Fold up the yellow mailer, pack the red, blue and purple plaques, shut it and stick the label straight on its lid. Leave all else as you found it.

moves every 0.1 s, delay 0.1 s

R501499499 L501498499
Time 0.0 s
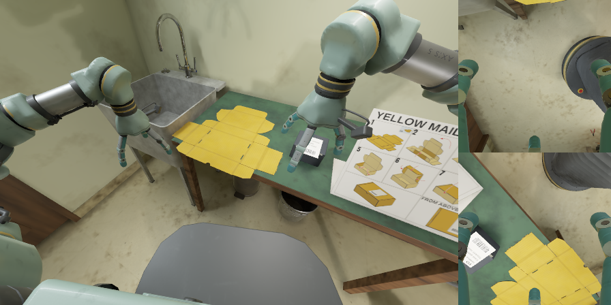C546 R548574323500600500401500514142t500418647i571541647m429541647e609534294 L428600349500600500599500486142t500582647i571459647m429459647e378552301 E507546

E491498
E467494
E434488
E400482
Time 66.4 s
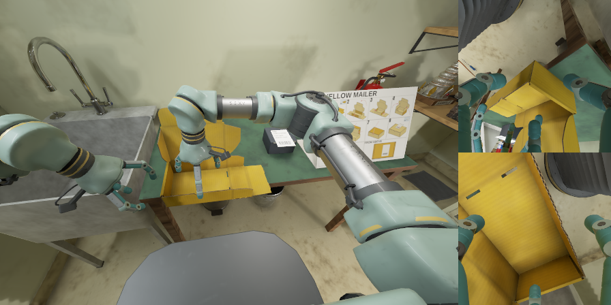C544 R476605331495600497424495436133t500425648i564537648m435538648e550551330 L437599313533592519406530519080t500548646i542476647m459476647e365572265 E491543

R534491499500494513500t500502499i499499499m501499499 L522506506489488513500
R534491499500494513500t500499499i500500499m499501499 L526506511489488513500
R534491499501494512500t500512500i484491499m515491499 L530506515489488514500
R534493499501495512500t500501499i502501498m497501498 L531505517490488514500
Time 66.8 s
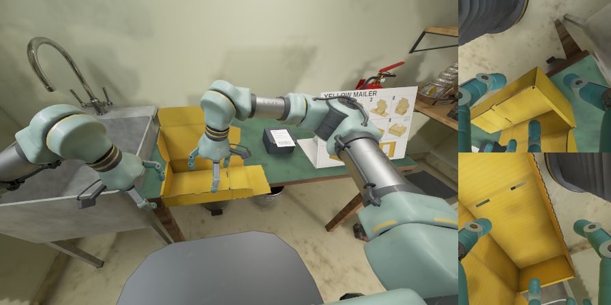C544 R486601331481598498429485431117t500431648i556532649m443533649e567554329 L443602314517598511401517502080t500548646i542476647m459476647e374568280 E491543

R533494501501495513500t500499498m496502497 L528504516491490512500
R530496503501494513500t500496498i509505497m492505497 L523503512494492510500
R526499507502493514500 L514502507496495506500
R522502510503493515500t500504500i499499499m501499499
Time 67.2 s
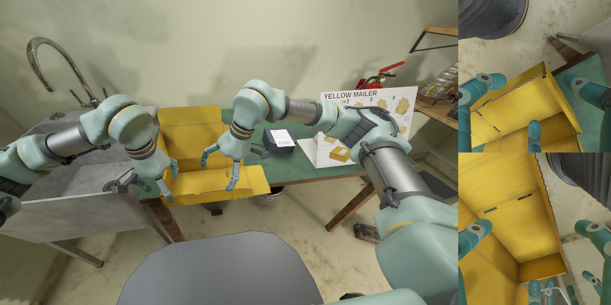C544 R496600331467594497437476426113t500434647i555532647m444532647e583559324 L452604319502600501401502489080t500548646i542476647m459476647e387563294 E491543

R519504513503493515500t500506500i497498500m503498500
R518505515503492515500t500513500i488493501m512493501
R517506516503492515500t500502500i498499500m502499500
R517506516504492516500t500511500i482490499m518490499
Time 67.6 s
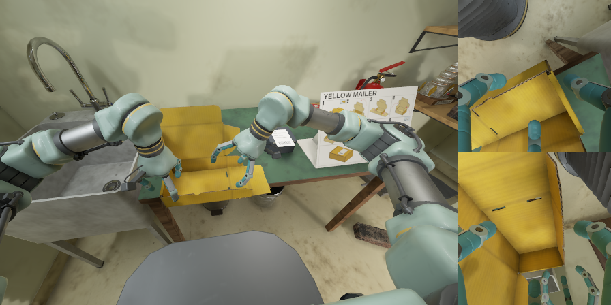C544 R503601335452588497448469421102t500442647i551530647m448530647e596566318 L453604320500600500401499487080t500548646i542476647m459476647e390563297 E491543

R517506515504493516500t500496500i500500499m501500499
R517506515504493516500t500499500i499500500m501499500
R516507515503493515500t500499500m496502500
R514508517503493514500t500507500i488493499m512493499
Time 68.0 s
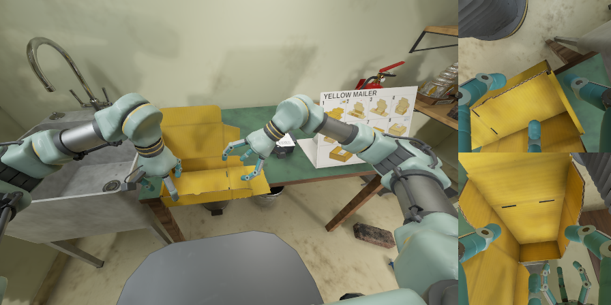C544 R508603341438578495461464415090t500444647i545526647m455526647e605573311 L453604320500600500401500487080t500548646i542476647m459476647e390563297 E491543

R509511519501495512500t500521497i470482492m531483492
R503515521499497509500t500505500i498498500m503499500
R498518522497498507500t500499500
R495520523496499506500t500499501i510506503m489506503
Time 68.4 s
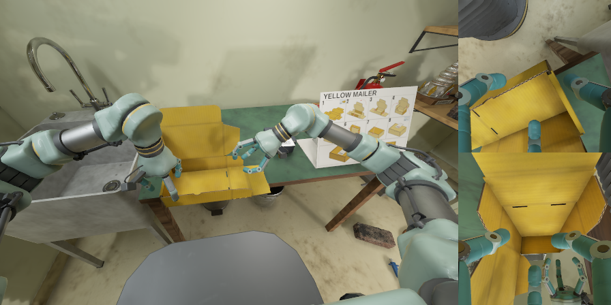C544 R511606347428569492472460412053t500458646i527515644m474516644e607579308 L453604320500600500401500487080t500548646i542476647m459476647e389563297 E491543

R494521523496499506500
R495520523496500505500t500503500i499500500
R495517519497500504500t500501500
R496513515498500503500
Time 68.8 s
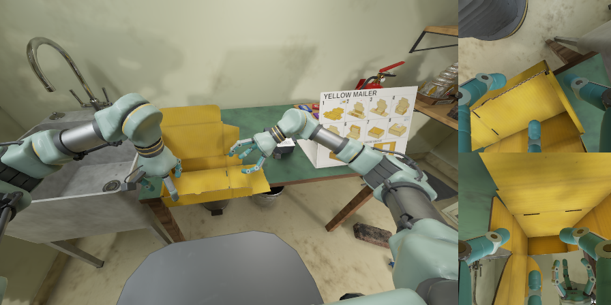C544 R510613355423563488477455414070t500457647i537521647m462522647e602583310 L453604320500600500401500487080t500548646i542476647m459476647e390563297 E491543

R497507509499500502500
hold
hold
R500499499
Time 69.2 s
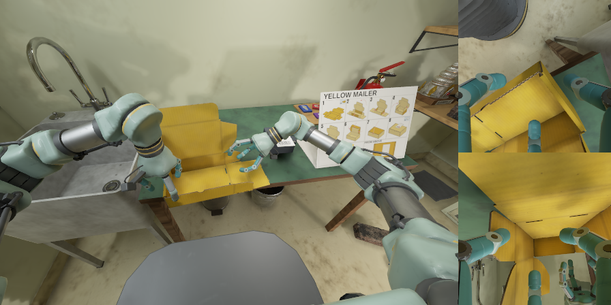C544 R509616359421560486478452415070t500457647i537522647m463522647e598585311 L453604320500600500401500487080t500548646i542476647m459476647e390563297 E491543

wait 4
R499498499 L499498498
hold
hold
hold
R504496500 L504500507500498500500
R508494500 L509502516500497499500
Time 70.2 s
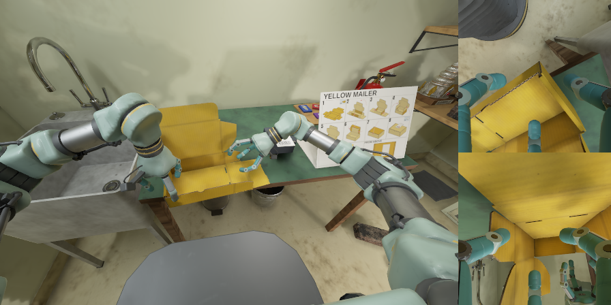C544 R509616359421560487478452415070t500457647i537522647m463522647e598585311 L453604319500600500401500487080t500548646i542476647m459476647e389563296 E491543

R513492501 L519504529501494499500
R513491501 L526506537501493500500
R510493500 L526513539501493500500
L521523535500495500500
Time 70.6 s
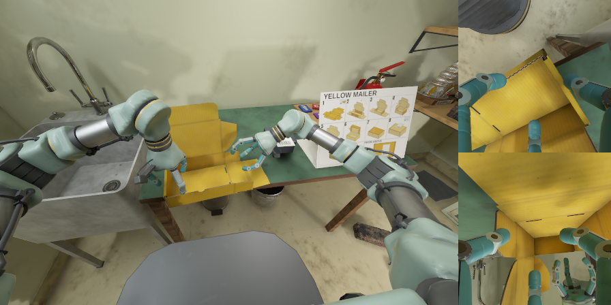C544 R512615359421560487478452415070t500457647i537522647m463522647e600584311 L458605327500600500402500482080t500548646i542476647m459476647e395563300 E491543

L512538524500497500500
L505548513
L501549505501499500500
L500542500
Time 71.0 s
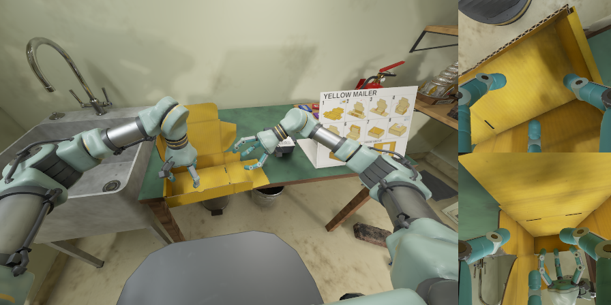C544 R513614359421560487478452415070t500457647i537522647m463522647e601584310 L463616337500600499403500477080t500548646i542476647m459476647e402569304 E491543

L500530499
L499520499e499509497
L496510498500501499500
L491508495500502500500
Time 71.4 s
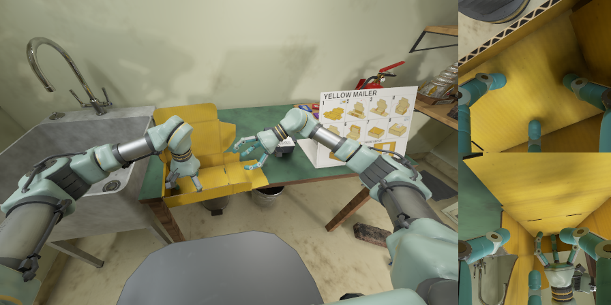C544 R513614359421560487478452415070t500457647i537522647m463522647e601584310 L464627337500600500403500477079t500548646i542477646m459477646e403576302 E491543

L484507493500504501500i499499501m499499500
L477507491499506500500
L472507490499507500500t500502500
L472507490500507500500
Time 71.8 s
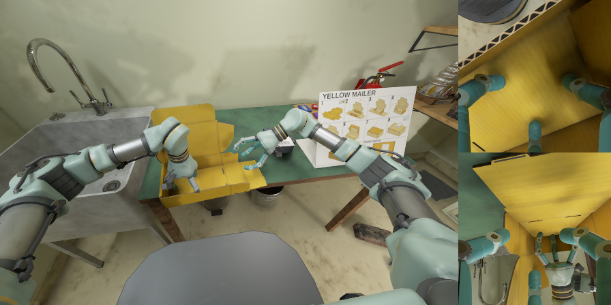C544 R513614360421560487478452415070t500457647i537522647m463522647e600584311 L460627337500600501402500480080t500546646i541475646m458476646e399575301 E491543

L476507491500506500500i501501501m501500501
L480507492500505500500t500503500i502501502
hold
L491508495i502502502m502499501
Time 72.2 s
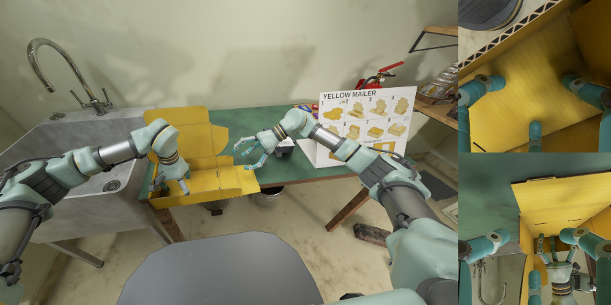C544 R513614360421560487478452415070t500457647i537522647m463522647e600584311 L454627335500600501401500487080t500547647i540475646m457476646e393574298 E491543

L494508496t500504500i503502502
hold
Lm503499501
Lt500504500i504502502
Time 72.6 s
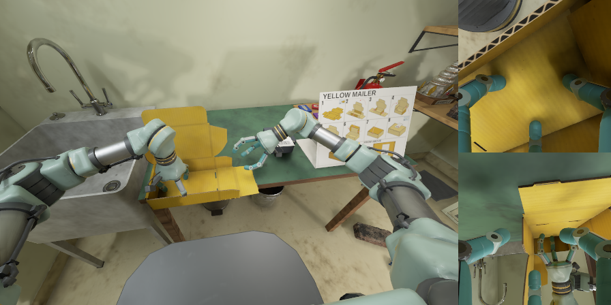C544 R513614360421560487478452415070t500457647i537522647m463522647e600584311 L452627334501600501401501488080t500547647i540475646m457477647e392574297 E491543

Lm503498500
Lt500504500i504502502
R498499500 Li505502502m503498500
hold
Lt500504500i505503501
R498499499 Li506503501
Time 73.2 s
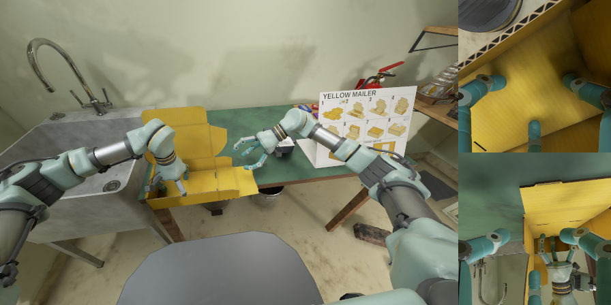C544 R513614360421560487478452415070t500457647i537522647m463522647e600584311 L452627334501600500401501488079t500547647i540475647m459476647e392574297 E491543

Lt500505500m502499500
hold
Li507503501
R494499498500500501500 L496509498
R485501498500500502500 L497511500500499501500
R473503495499500504500 L498513501
R461505493499500505500
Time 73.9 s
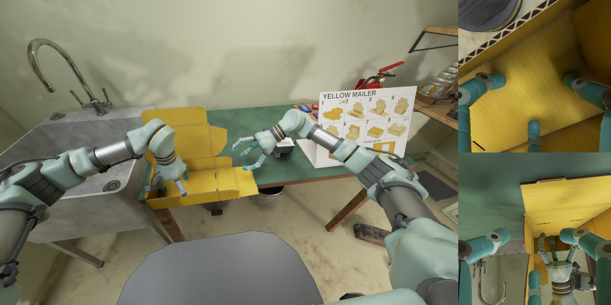C544 R510614360420559487479452415070t500457647i537522647m463522647e599584311 L452627335501600500401501487080t500549647i543477646m460476646e392574297 E491543

R458505486498500507500 Li504501502m499500501
R464504476498500508500
R473500467495501507500 Lt500501500i503500502m498500501
R479497460491502505500 Li502499502m497499501
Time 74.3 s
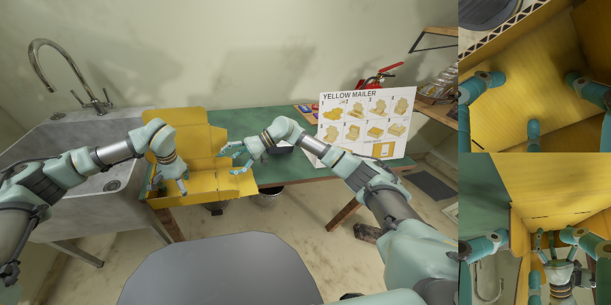C544 R498616355416553485483449416070t500457647i537522647m463522647e594590312 L453627336501600500401501486081t500551646i544478646m462476646e393574298 E491543

R476493462486503503500 Lt500497500i495501501m501502501
R468493468481505501500 Lt500491499i488504499m507506499
R460494479482508501500 Lt500486499i482507498m513509498
R455496490487513501500
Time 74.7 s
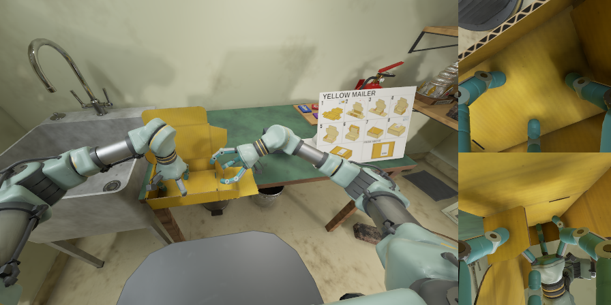C544 R490614344414547481481436426071t500456647i537522647m463522647e595595310 L453627336501600500401501487079t500549646i544478646m462477646e393575298 E491543

R455500499498519502500 Lt500489499i487505499m506504499
R457504506511524502500 Lt500493500i496502501m497499501
R464505509519524502500t500501500 Lt500496501i501499502m493496502
R472504510520520501500 Lt500498501i503498502m492496502
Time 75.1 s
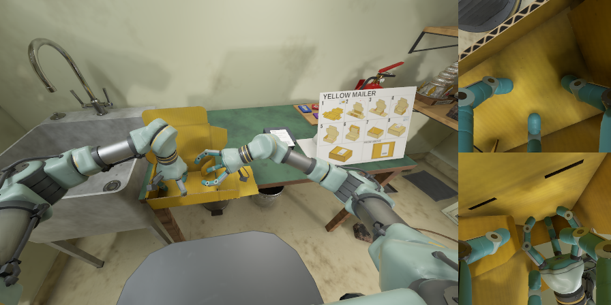C544 R476615344411546500467435432070t500457647i537522647m463522647e589599311 L452628335499600500401499487061t500545646i533481644m472483644e394574298 E491543

R482501509516515501500 Lt500499501i504498502m491495502
R490501506 Lt500500501i505497502m491495502
R500499502502502500500 Li506497502
R508497498494494500500t500498500 Lt500501501m492496502
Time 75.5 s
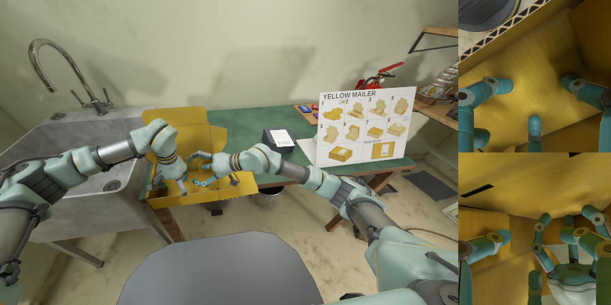C544 R470616347413544521456446428069t500459646i537522647m463522647e586603310 L452628336499600500401499486064t500545646i533481644m468482645e394574299 E491543

R519495495486487499500 Li507497502m492496502
R531494490480480499500t500498500e516479505
R544492487482480500500 Li507496502
R558493487490485500500t500498501 Lt500501500
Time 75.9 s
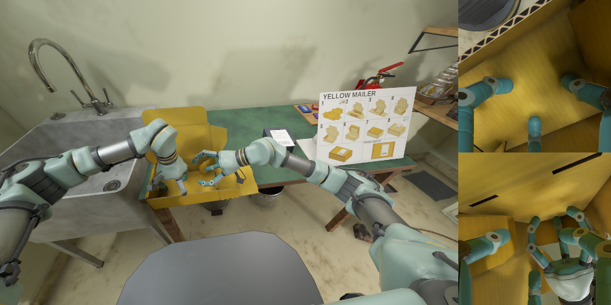C544 R477616345412547502465436431070t500457646i537522647m463522647e589599311 L452628336499600501401499486065t500545646i533481644m467481645e394574299 E491543

R570496490498492500500
R579499495501497500500t500500501
R576499491499500501500t500501500 Lt500501501m494496502
R565499479496501501500
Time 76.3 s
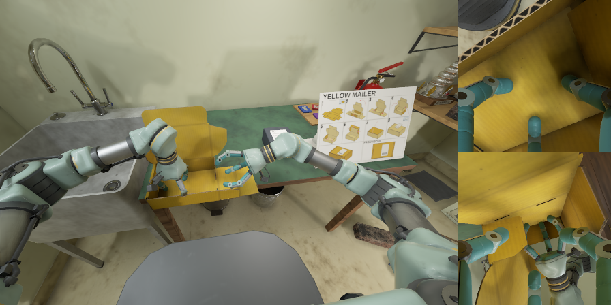C544 R499614341412546491472433431071t500456647i537522647m463522647e603595304 L452628336499600501401500486066t500546646i533481644m466481645e393574298 E491543

R547498460494502502500
R530498440493503502500
R512498434492503501500
R493498440491502501500
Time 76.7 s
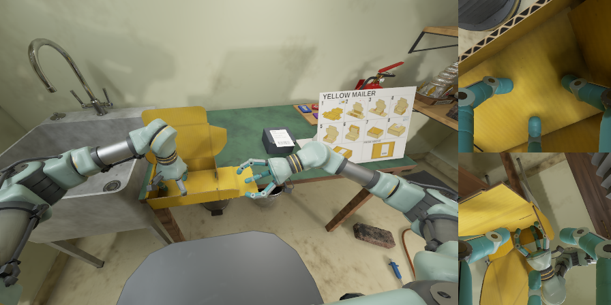C544 R515614328410544491471428436070t500457647i537522647m463522647e619591290 L452628336499600501401499486066t500546646i533481644m466481645e393574298 E491543

R475499460490500500500
R461499482490498500500
R456498504491498499500
R460497523
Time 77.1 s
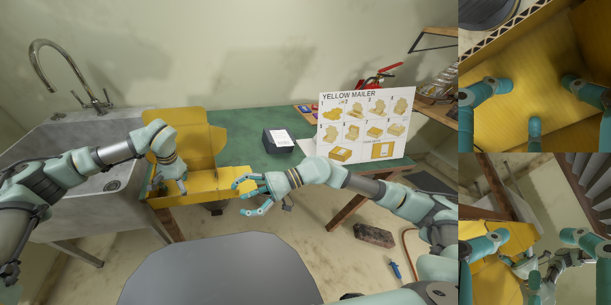C544 R507614315410542487471422444070t500457647i537522647m463522647e621591286 L452628336499600501401499486066t500546646i533481644m466481645e393574299 E491543

R465497532496499499500
R466496535498499499500
R462496529498498499500
R456497518497498499500
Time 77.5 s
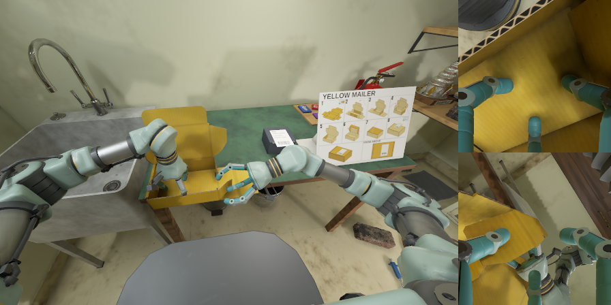C544 R496613325411542483472419448070t500457647i537522647m463522647e609596298 L452628336499600501401499486066t500546646i533481644m466481645e393574299 E491543

R454498503495497499500t500500499
R455499488494496499500
R463500479493495498500
R473500475494496498500
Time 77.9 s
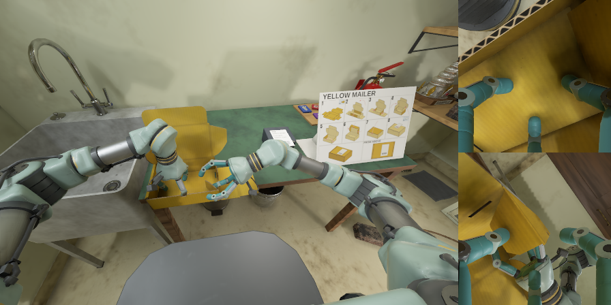C544 R482613326412542478473417451070t500457646i537522647m463522647e597598307 L452628336499600501401499486066t500546646i533481644m466480645e393574298 E491543

R484500479495497498500
hold
R500499497499500500500
R508499505501502499500t500502501
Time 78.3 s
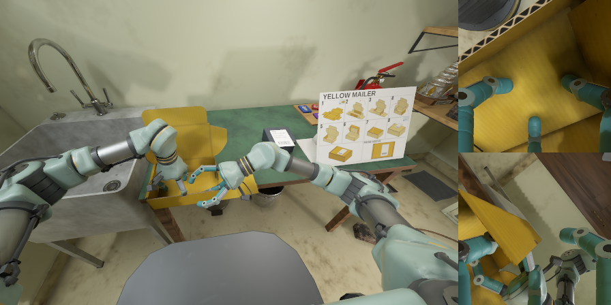C544 R477613320414543473472415455071t500456646i537522647m463522647e591599310 L452628336499600501401499486066t500545646i533481644m466480645e393574298 E491543

R521498511503505499500
R537497517507506499500
R554497515512505502500
R567498506518502504500
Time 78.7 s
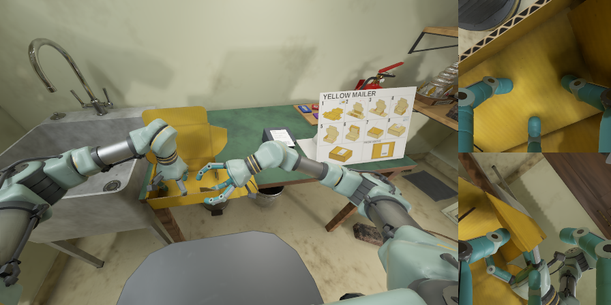C544 R484612324413544479469418452070t500458647i537522647m463522647e596597308 L452628336499600501401499486066t500545646i533481644m466480645e394574298 E491543

R574502493520498507500
R576505482520496509500t500499500
R573510475518495510500
R569514472516495511500
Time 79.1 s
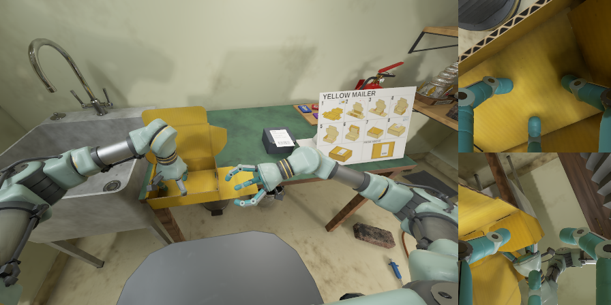C544 R508613322410541487476428435070t500457647i537522647m463522647e616593292 L452628336499600501401499486066t500545646i533481644m466480645e393574298 E491543

R557525475516495511500
R541540481516497510500
R524548488515499509500
R513546493513500507500
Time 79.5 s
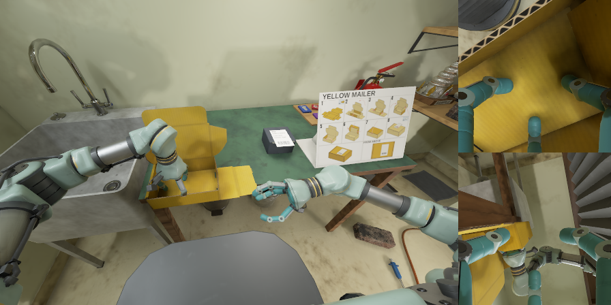C544 R526622314406532490487438422070t500457647i537522647m463522647e629590273 L452628336499600501401499486066t500545646i533481644m466480645e393574299 E491543

R506534496510501505500
R502520498506500503500
hold
hold
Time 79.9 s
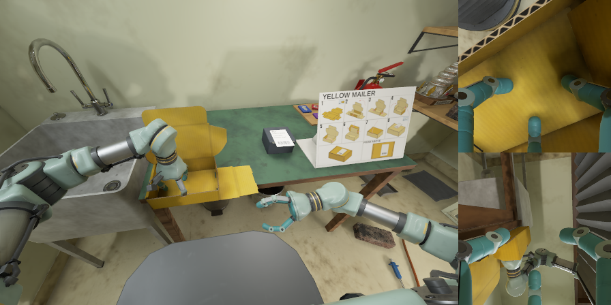C544 R528633313404527494490446416070t500457647i537522647m463522647e629596266 L452628336499600501401499486066t500545646i533481644m466480645e393574299 E491543

hold
hold
R493499504502501500500
R485499508505502500500t500497500i503502500m497501500
R474499515509503500500
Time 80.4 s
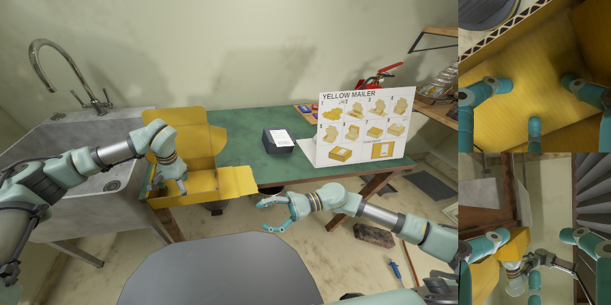C544 R528633313404527494490447416070t500457647i537522647m463522647e628597266 L452628336499600501401499486066t500545646i533481644m466480645e393574299 E491543

R467499518512504500500i502501500
R467493518513504500500m499501500
R471484513513504499500t500498500i502501500m498502500
R478472506511502497500
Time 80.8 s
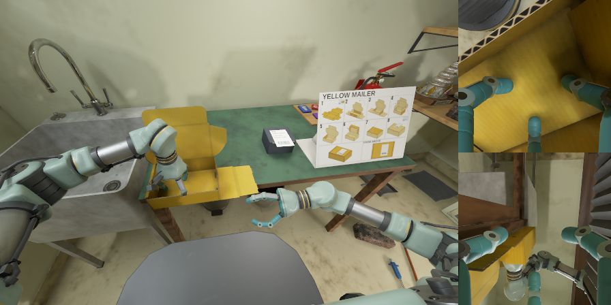C544 R519633319404527500487457411075t500454647i540523647m460523647e624602270 L452628336499600501401499486066t500545646i533481644m466480645e393574299 E491543

R483462502510498496500t500496500i503502500m497502500
R486459503508493495500t500496500i503502500m497502500
R485460508506489494500t500496500i503502500m497502500
R483465517504487494500t500495500i504502500m496502500
